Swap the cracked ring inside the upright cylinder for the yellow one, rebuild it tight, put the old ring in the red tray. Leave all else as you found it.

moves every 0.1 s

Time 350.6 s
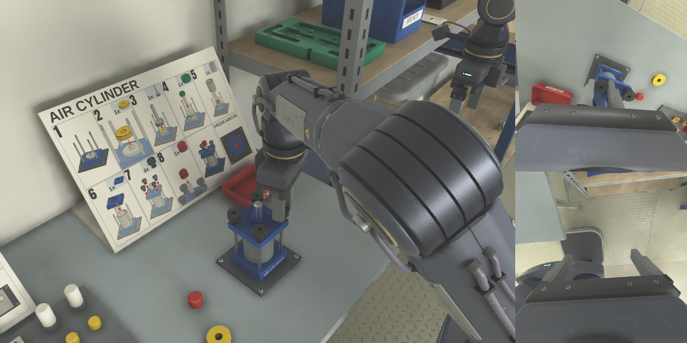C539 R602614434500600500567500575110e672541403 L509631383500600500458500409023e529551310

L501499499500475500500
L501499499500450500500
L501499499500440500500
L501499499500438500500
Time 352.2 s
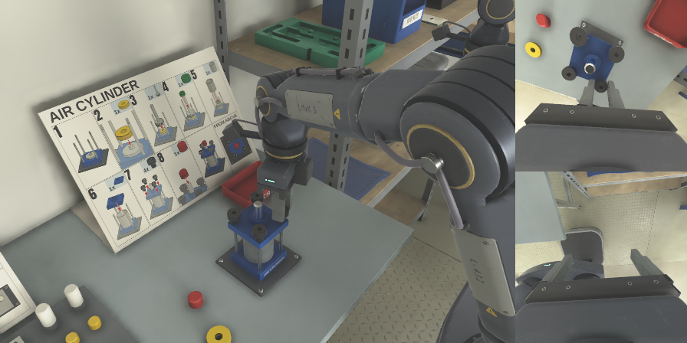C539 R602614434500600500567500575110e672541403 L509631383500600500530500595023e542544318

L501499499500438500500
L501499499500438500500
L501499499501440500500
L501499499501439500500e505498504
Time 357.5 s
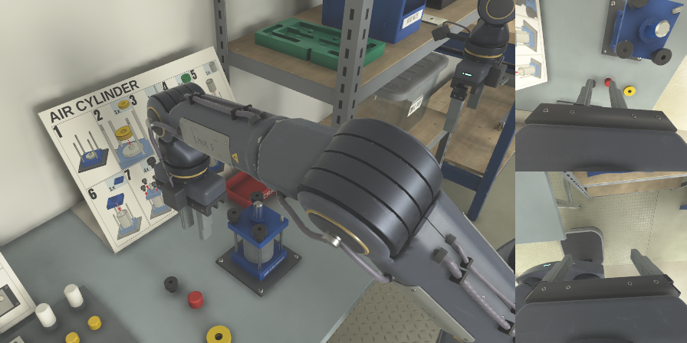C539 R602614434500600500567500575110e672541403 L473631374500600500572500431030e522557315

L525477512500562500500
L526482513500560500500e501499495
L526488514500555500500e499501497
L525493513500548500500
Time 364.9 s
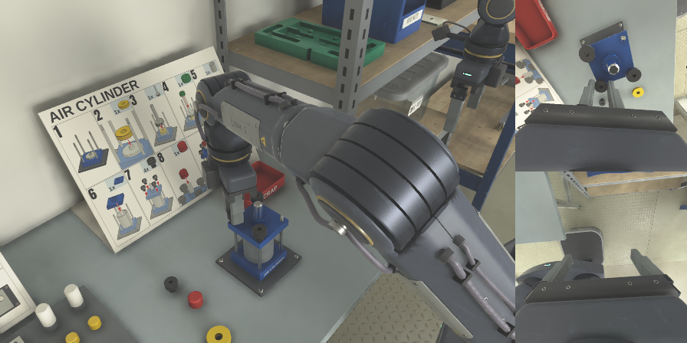C539 R602614434500600500567500575110e672541403 L488631382500600500548500412023e525555315

L501499499500438500500
L501499499500438500500
L501499499500438500500
L501499499500438500500
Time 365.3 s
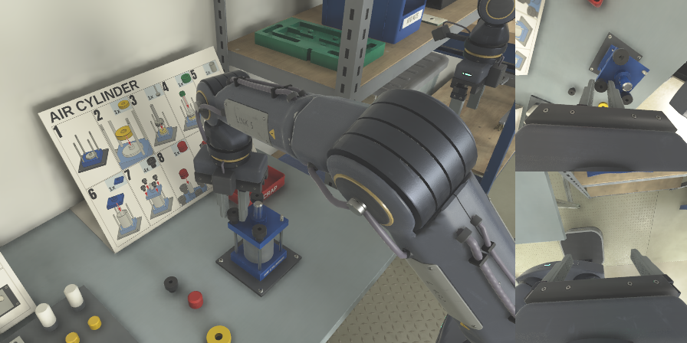C539 R602614434500600500567500575110e672541403 L488631382500600500599500483023e529552318

L501499499500439500500
L501499499500438500500e505497505
L501499499500439500500
L501499499500438500500
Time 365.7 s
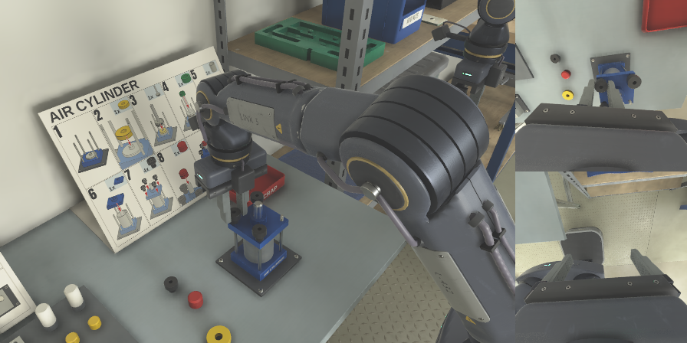C539 R602614434500600500567500575110e672541403 L488631382500600500574500567023e531550320

L501499499500439500500
L501499499500439500500
L501499499501438500500
L501499499501438500500
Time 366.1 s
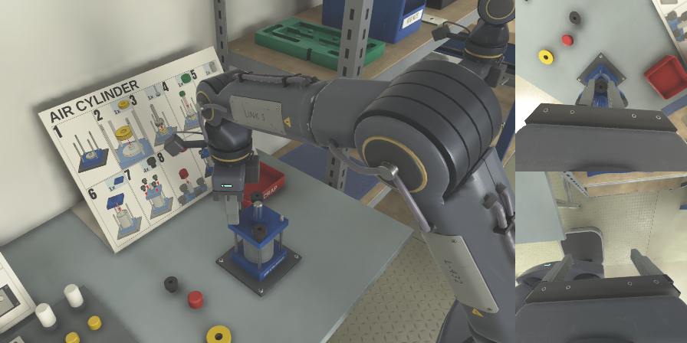C539 R602614434500600500567500575110e672541403 L488631382500600500494500600023e535549324

L501499499500438500500
L501499499500439500500
L501499499501438500500
L501499499501439500500
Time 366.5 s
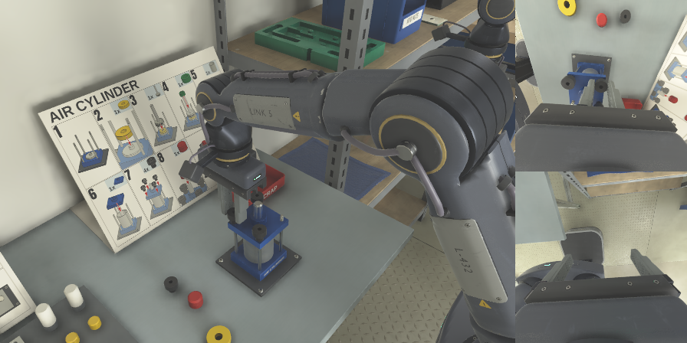C539 R602614434500600500567500575110e672541403 L488631382500600500418500558023e539548328

L501499499500443500514
L501499499500464500507
L501499499500487500500
hold
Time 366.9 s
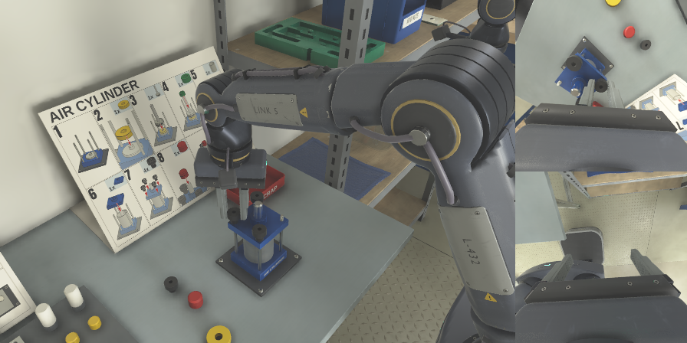C539 R602614434500600500567500575110e672541403 L488631382500600500400500506023e541547330

hold
hold
hold
hold
L500499499500525500500
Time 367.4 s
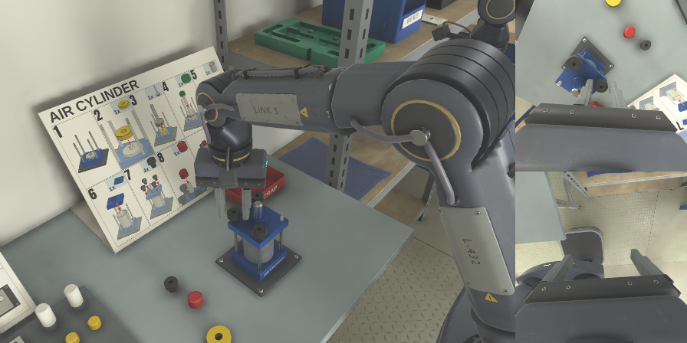C539 R602614434500600500567500575110e672541403 L488631382500600500400500507030e541547330

L501499499500550500500
L501499499500560500500
L501500499500560500500
L500500499500562500500
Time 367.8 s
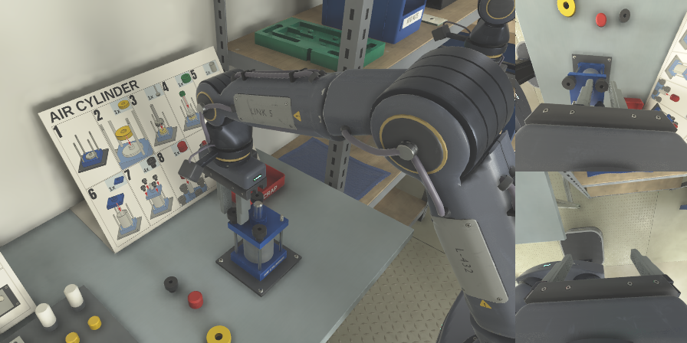C539 R602614434500600500567500575110e672541403 L488631382500600500435500576030e538548327

L500499499500561500500
L500499500500562500500
L501499500500561500500
L501500499500562500500
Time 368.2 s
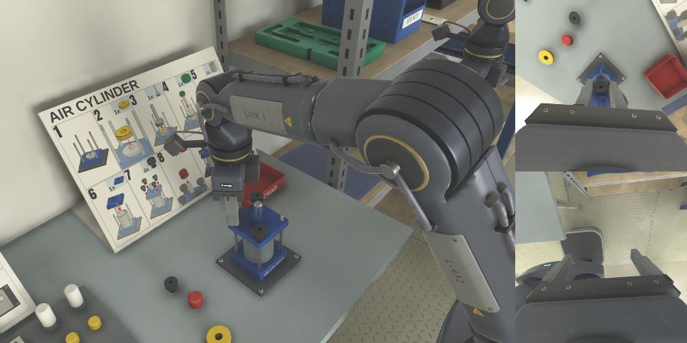C539 R602614434500600500567500575110e672541403 L488631382500600500518500598030e534549323

L501500499500562500500
L501499499500561500500
L501499499500561500500
L500499499500562500500
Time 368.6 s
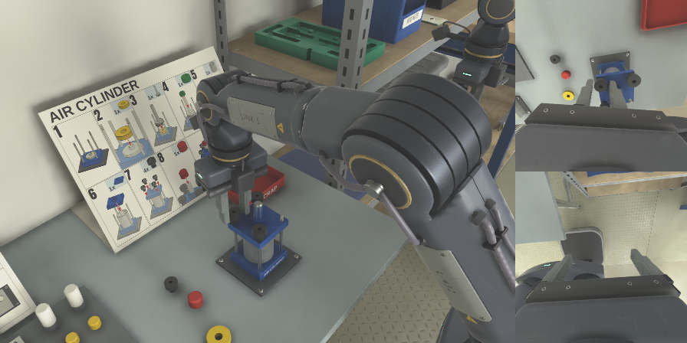C539 R602614434500600500567500575110e672541403 L488631382500600500589500546030e531551320

L500500499500561500500
L501500500500562500500
L501500500500561500500e489507492
L501499499500562501500
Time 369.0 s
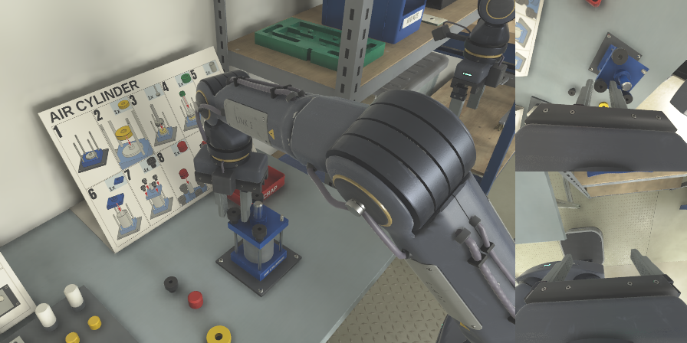C539 R602614434500600500567500575110e672541403 L488631382500600500592500460030e527553317

L500499499500561500500
L501499500500561500500
L500500500500561500500
L501500499500561500500
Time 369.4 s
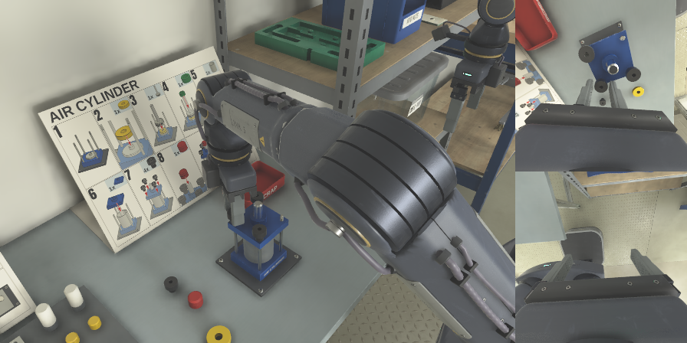C539 R602614434500600500567500575110e672541403 L488631382500600500526500403030e523556314

L501499499500557500470
L501499499501537500500
hold
hold
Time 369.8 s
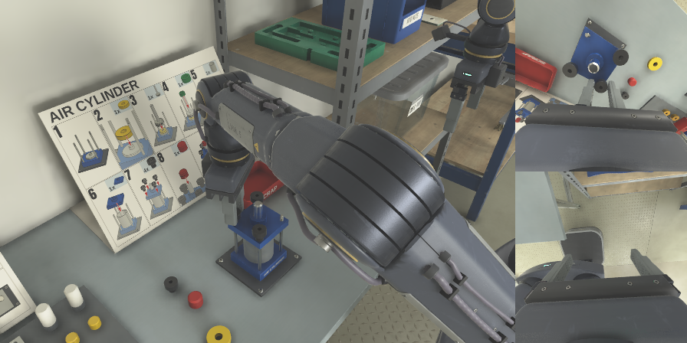C539 R602614434500600500567500575110e672541403 L488631382500600500471501404024e521557313

hold
hold
L500499499500496500500
L500499499500475500500
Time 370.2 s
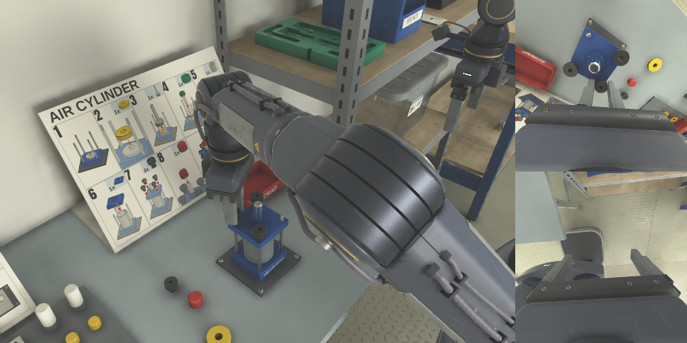C539 R602614434500600500567500575110e672541403 L488631382500600500477501403024e521557313

L500499499500453500500
L500499499500441500500
L500499499500438500500
L500499499500438500500
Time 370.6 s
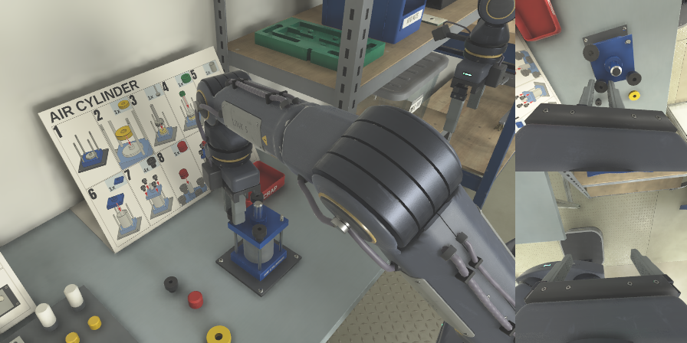C539 R602614434500600500567500575110e672541403 L488631382500600501558501418024e525555315

L501499499500437500500
L501499498500438500500
L501499498500438500500
L501499498500439499500
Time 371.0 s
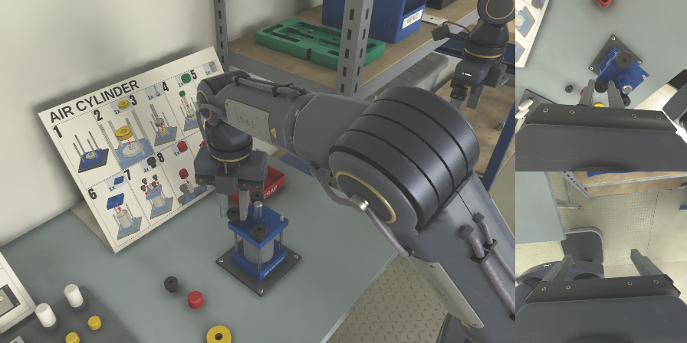C539 R602614434500600500567500575110e672541403 L488631382500600501600500494024e528552318

L501499498500438499500
L501499498500438499500e505498506
L501499498500439499500
L501499498500439499500
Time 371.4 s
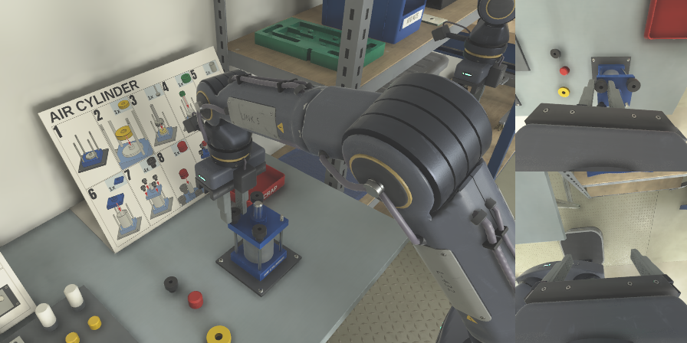C539 R602614434500600500567500575110e672541403 L487631382499600500567500574024e531550320

L502499498500439499500
L502499499500437499500
L502499499500439499500
L502499499500439499500
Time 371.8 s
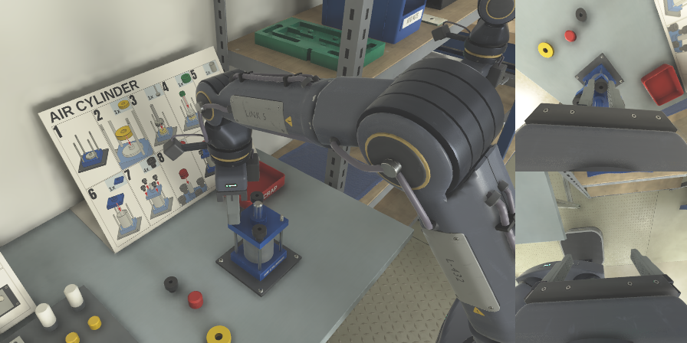C539 R602614434500600500567500575110e672541403 L487631382500600500483500598024e535549324

L502498499501440499500
L502498499501439500500
L502498499500438500500
L502498499500438500500
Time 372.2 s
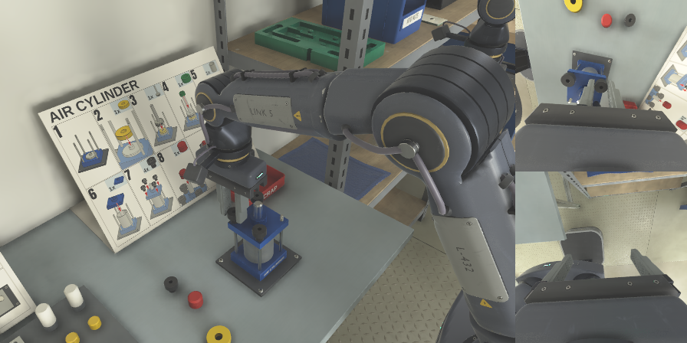C539 R602614434500600500567500575110e672541403 L488631382500600500412500548024e539548328

L501498499500442500514
L501498500500464500506
L501498500500486500500
hold
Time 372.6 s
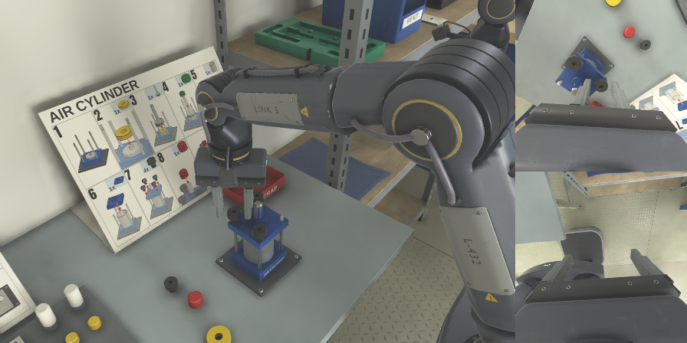C539 R602614434500600500567500575110e672541403 L488631382500600500400500506037e541547330

L501500499500504500500
L501500499500525500500
L501500499500548500500
L500500499500559500500
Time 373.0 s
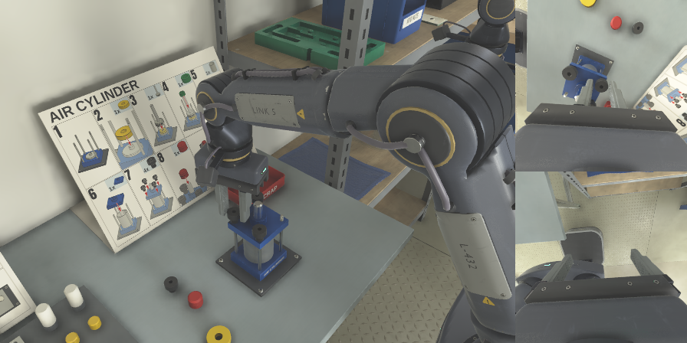C539 R602614434500600500567500575110e672541403 L488631382500600500414500551030e540547329

L500500499500560500500
L501499499500561500500
L501499499500561500500
L501499499500561500500
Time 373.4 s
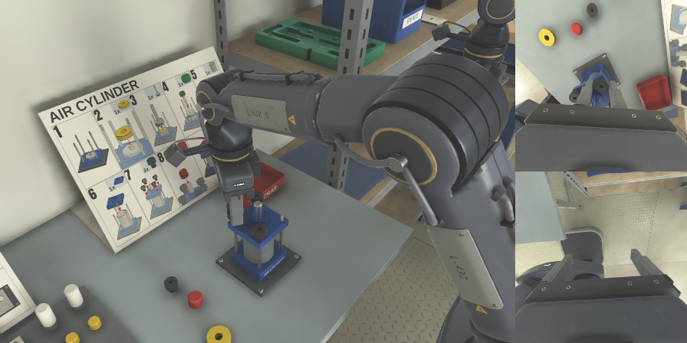C539 R602614434500600500567500575110e672541403 L488631382500600500485500599030e536548325

L500499499500561500500
L500499500500561500500
L501500500500562500500
L501500499500562500500
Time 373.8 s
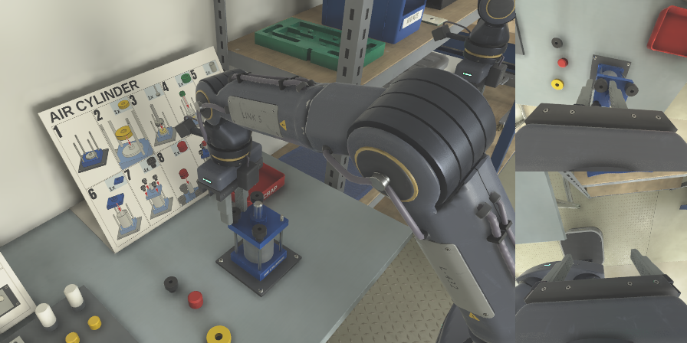C539 R602614434500600500567500575110e672541403 L488631382500600500569500573030e533550322

L501500499500562500500e489505490
L501499499500560500500
L501500499500561500500
L501500500500562500500
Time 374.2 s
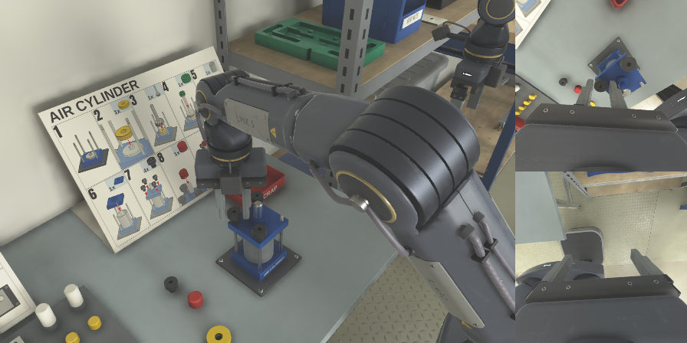C539 R602614434500600500567500575110e672541403 L488631382500600500600500493030e529552318

L500499500500561500500
L500499499500562500500
L501499499501562500500
L501499499501561501500
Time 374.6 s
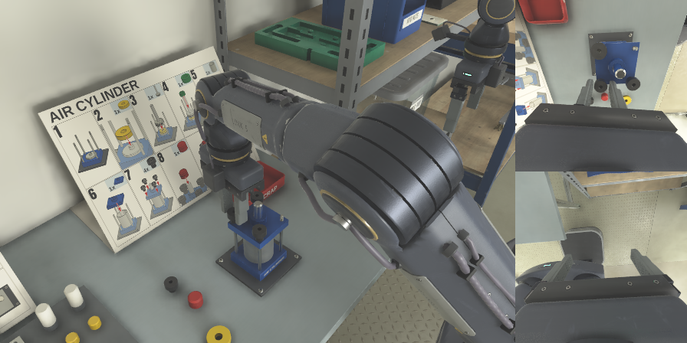C539 R602614434500600500567500575110e672541403 L488631382500600500556500417030e525554315

L501499499500561501500
L501500500500561500500
L500500500500557500470
L500500499500537500500
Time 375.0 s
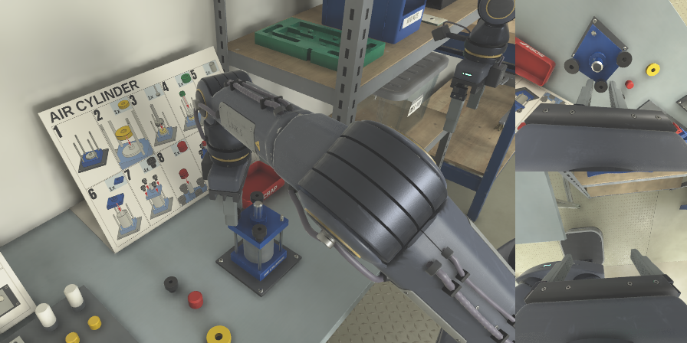C539 R602614434500600500567500575110e672541403 L488631382500600500476500403030e522557313

L501499499500514500500
hold
hold
hold
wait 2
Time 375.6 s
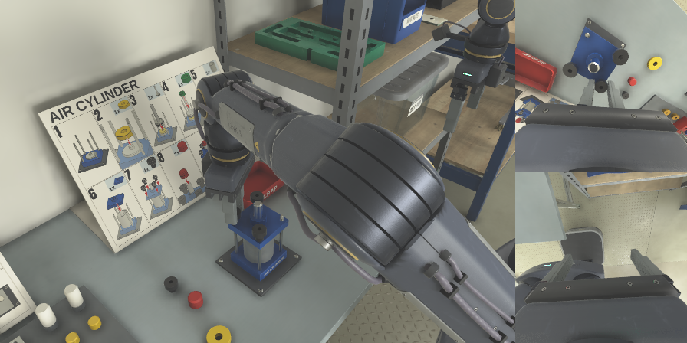C539 R602614434500600500567500575110e672541403 L488631382500600500471500404023e521557313

L501499499500475500500
L501499499500450500500
L501499499500438500500
L501499499500439500500
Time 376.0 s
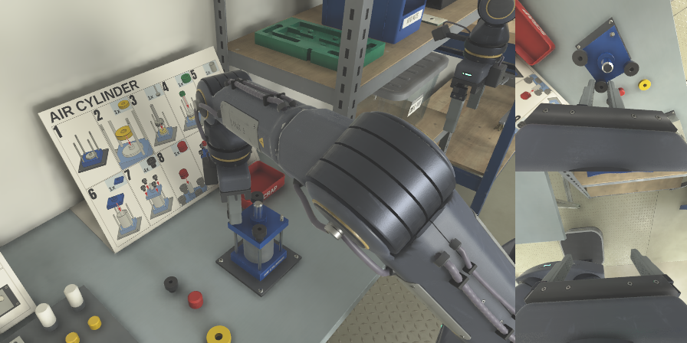C539 R602614434500600500567500575110e672541403 L488631382500600500529500404023e524555314

L501499499500439500500
L501499499500438500500
L501499499500440500500e506497505
L501499499500439500500
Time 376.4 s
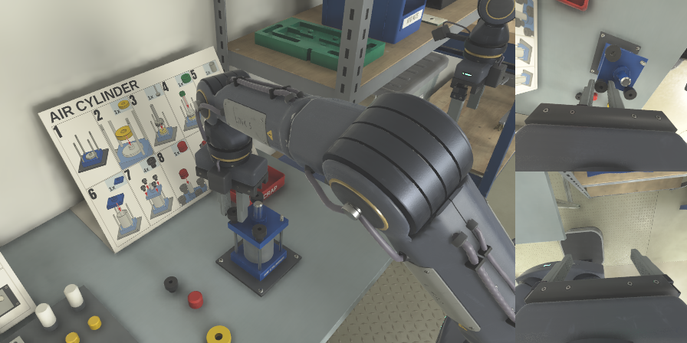C539 R602614434500600500567500575110e672541403 L488631382500600500592500461023e527553317

L501499498500438500500
L501499498500439500500
L501499498500438500500
L501499498500439499500
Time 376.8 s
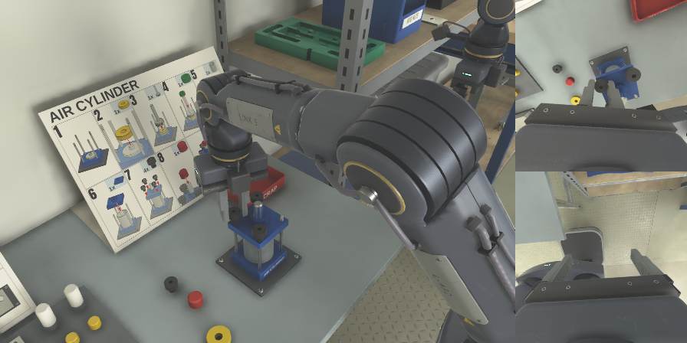C539 R602614434500600500567500575110e672541403 L488631382500600500587500548023e531551320

L501499499500438499500
L501499499500439500500
L502499499500439500500
L502498499500438499500
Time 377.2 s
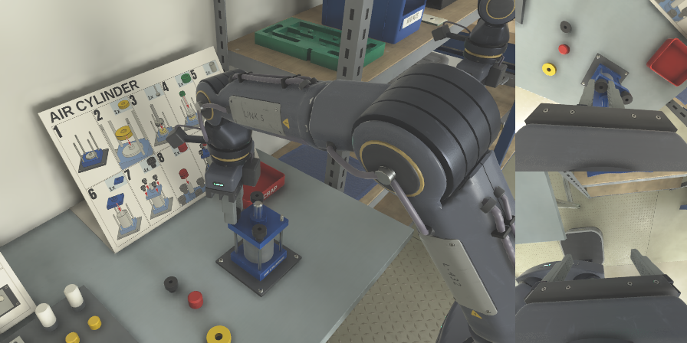C539 R602614434500600500567500575110e672541403 L488631382500600500517500599023e534549323

L502498499500438499500
L502499499500439500500
L501498499500440500500
L501498499500439500500
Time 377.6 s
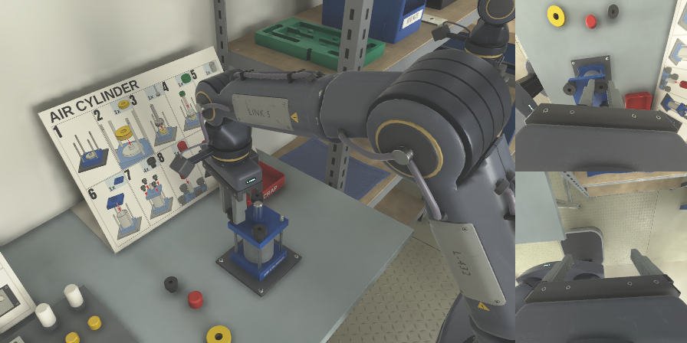C539 R602614434500600500567500575110e672541403 L488631382500600500433500574023e538548327

L501497499500439500500
L501497500500443500500
L501497500500464500500
hold
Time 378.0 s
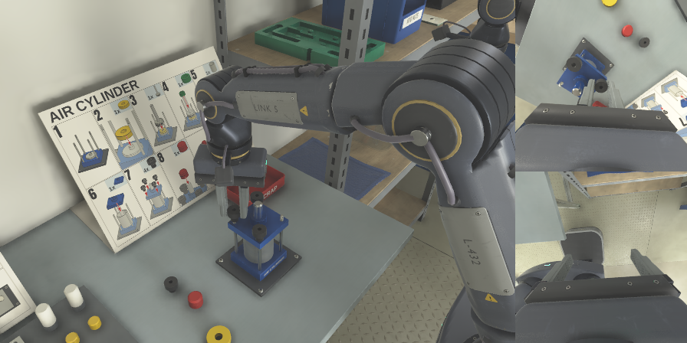C539 R602614434500600500567500575110e672541403 L488630382500600500400500508023e541547330

hold
L501500499500500500500
hold
hold
L501490499
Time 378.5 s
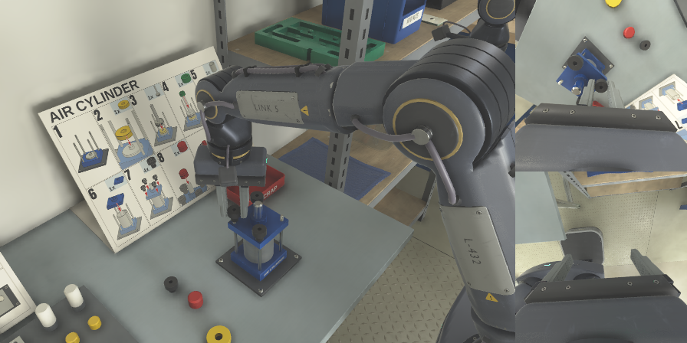C539 R602614434500600500567500575110e672541403 L488630382500600500400500506023e542547330

L501481499
L502474499501501500500
L503472497501504500500
L510478493500514500500
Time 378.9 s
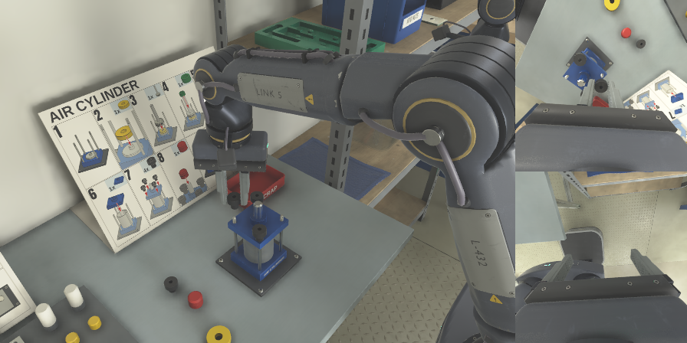C539 R602614434500600500567500575110e672541403 L488621381500600501400500509023e543545328

L519488487499525500500
L527497481500537500500
L533503477500547500500
L536511476500553500500
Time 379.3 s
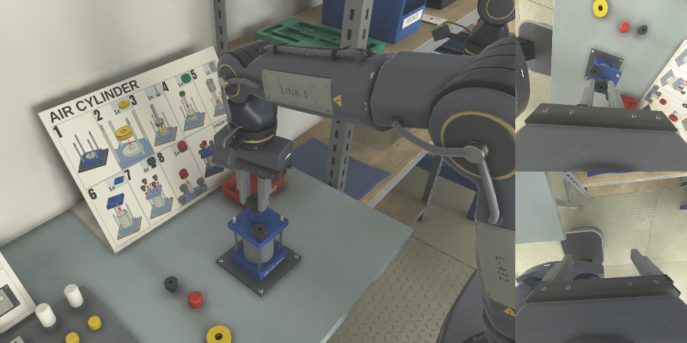C539 R602614434500600500567500575110e672541403 L499619374500600500418500557023e548541316

L534518477500553500500
L529524480500551500500
L522528484500548500500
L518534487499549500500
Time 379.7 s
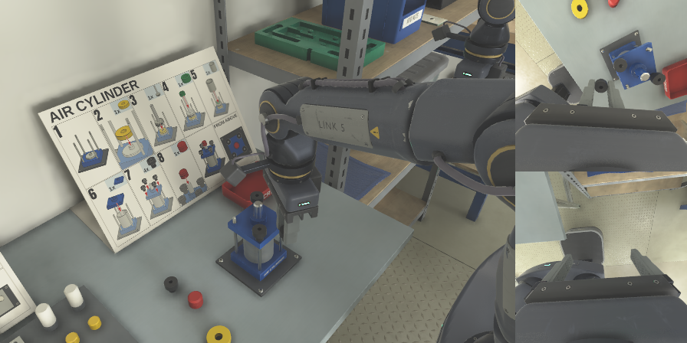C539 R602614434500600500567500575110e672541403 L511629366500600501479499598023e550540305

L517540488499552500500
L517542489500554500500
L516541489500551500500
L512539492500536500500
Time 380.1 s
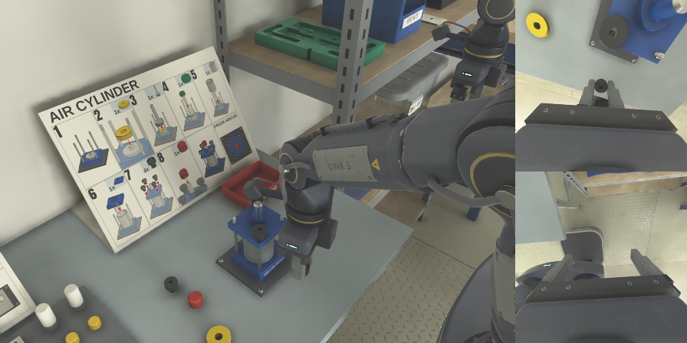C539 R602614434500600500567500575110e672541403 L517646361500600500552500585023e547541306

L507536496500520500500
L503527498500508500500
L501518498
L501507499
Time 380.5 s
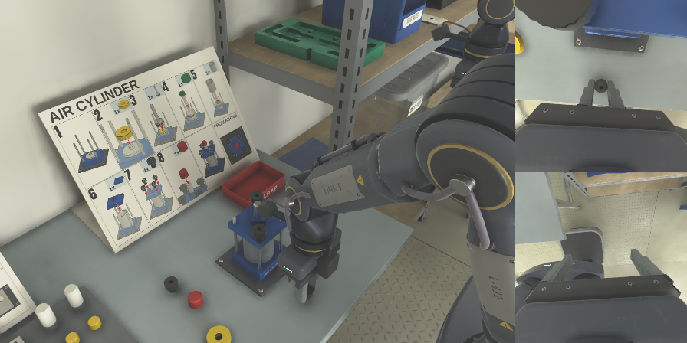C539 R602614434500600500567500575110e672541403 L519659361500600500567500574023e543543312

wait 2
L500499499
L500499499500500500514
L500499499500500500513
hold
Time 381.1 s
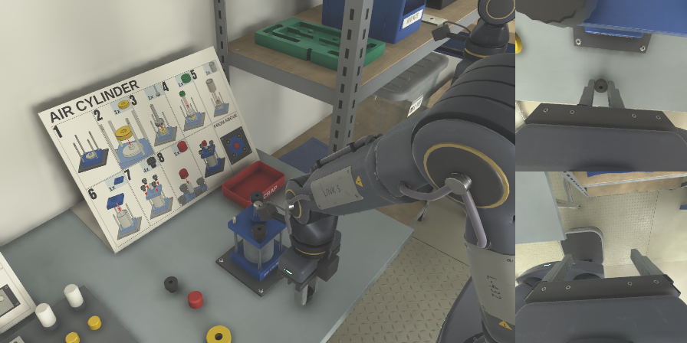C539 R602614434500600500567500575110e672541403 L519659360500600500567500574026e542543313

hold
L501500500
hold
hold
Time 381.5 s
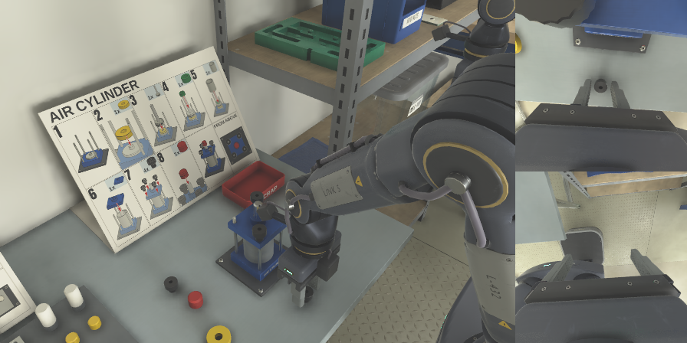C539 R602614434500600500567500575110e672541403 L519659361500600500567500574036e542543313

hold
L500490499
L500479499501502500500
L499467500501511500500
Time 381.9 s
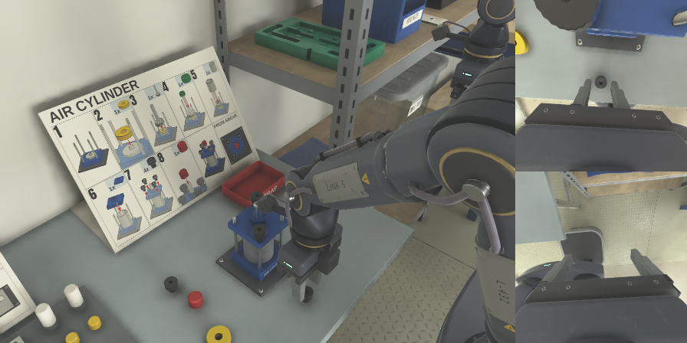C539 R602614434500600500567500575110e672541403 L519653360500600501569500572036e544542310

L497462502500523500494
L493464504500538500500
L491469505500550500500
L490473504500556500500
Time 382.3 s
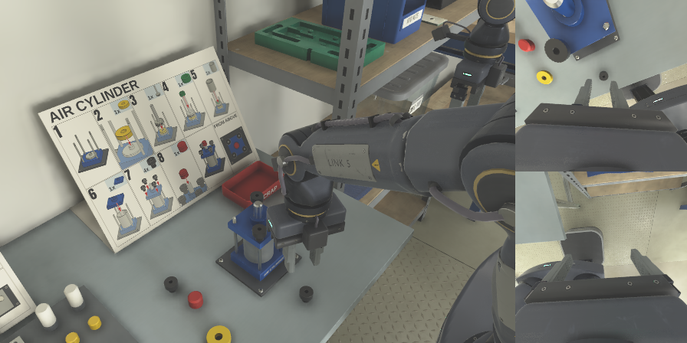C539 R602614434500600500567500575110e672541403 L516639362500600501598500521030e547541303

L490474505500558501500
L490475505500557501500
L490476506500557501500
L488479507500558500500
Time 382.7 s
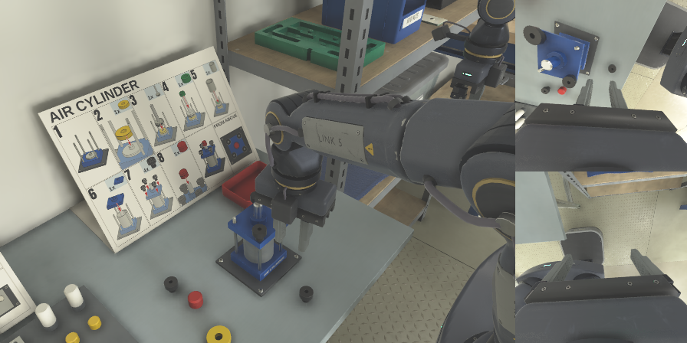C539 R602614434500600500567500575110e672541403 L511629365500600501581500442030e547541301

L485482508500558500500
L482485509500557501500
L480487510500557501500
L480492511500555501500
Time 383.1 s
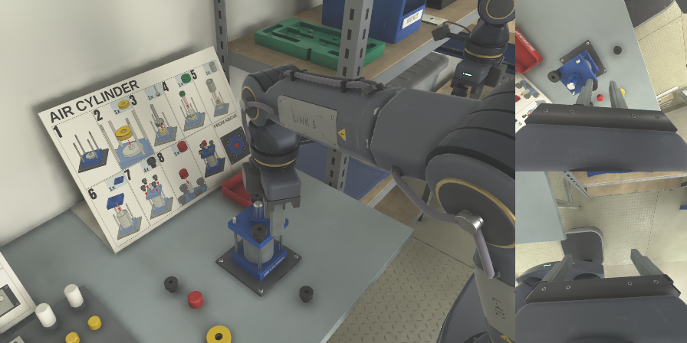C539 R602614434500600500567500575110e672541403 L503623369500600500511500401030e542543303

L481498510500550500500
L488509506500532500500
L496519502500514500500
L500521500
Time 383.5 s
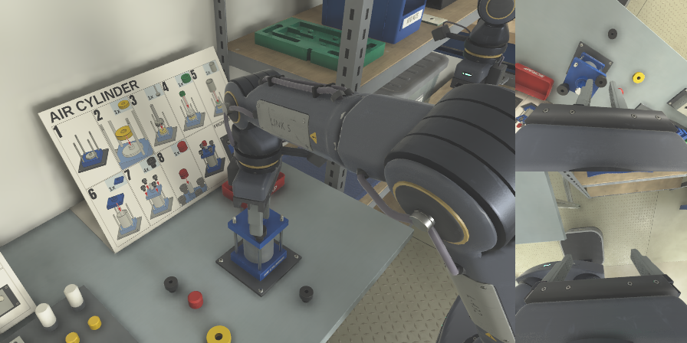C539 R602614434500600500567500575110e672541403 L499628372501600500472500404030e537546307

L500518499500501501470
L500509499
L501503500
L501500499
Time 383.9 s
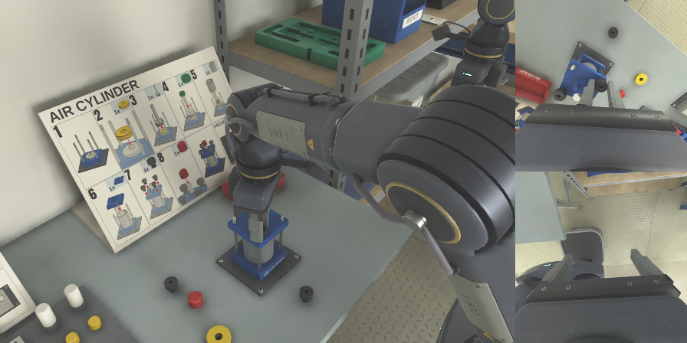C539 R602614434500600500567500575110e672541403 L499632372500600500472500404024e535547308

hold
hold
L501500499500475500500
L501500499500450500500
L501500499500439500500
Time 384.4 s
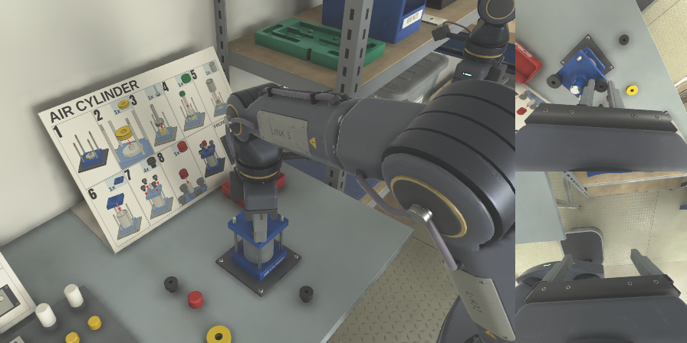C539 R602614434500600500567500575110e672541403 L499632372500600500517500401024e536546309

L501500499500438500500
L501500499500438500500
L501500499500439500500
L501500499500439500500
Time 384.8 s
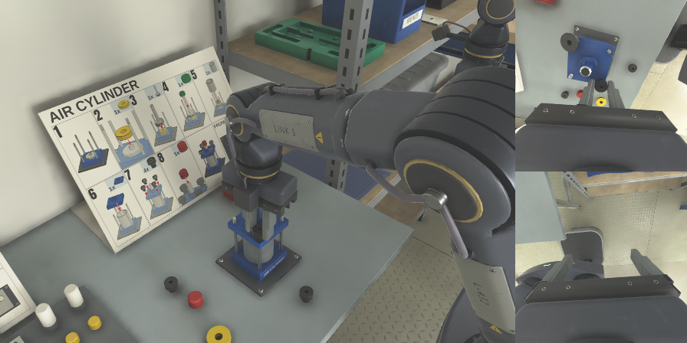C539 R602614434500600500567500575110e672541403 L499632372500600500588500452024e539545311

L501500499500440500500
L501500499500438500500
L501500499500438500500
L501500499500439500500
